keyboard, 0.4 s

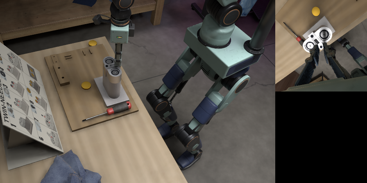R 6 859 863, 1 100 0, -1 0 100, 15. Camera 1851, 7 77 64, 100 -9 0

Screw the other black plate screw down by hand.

> f1 e2 x8
